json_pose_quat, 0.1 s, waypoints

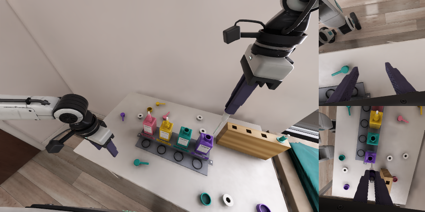R 409 -197 344, 0 -1 -100, 96 -28 0, 14. L 321 251 128, 0 0 -100, 28 96 0, 72. Base. Camera 151 8 587, 71 7 -71, 10 -100 0
{"right": {"position": [0.409, -0.197, 0.344], "rotation": [0.004, 0.801, 0.598, -0.001], "gripper": 0.014}, "left": {"position": [0.321, 0.251, 0.128], "rotation": [0.002, 0.142, 0.990, 0.000], "gripper": 0.072}, "base": [0.000, 0.000, 0.000]}

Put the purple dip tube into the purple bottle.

{"right": {"position": [0.405, -0.185, 0.339], "rotation": [-0.001, 0.799, 0.601, 0.000], "gripper": 0.011}, "left": {"rotation": [0.003, 0.142, 0.990, 0.000]}, "base": [0.001, 0.000, 0.000]}
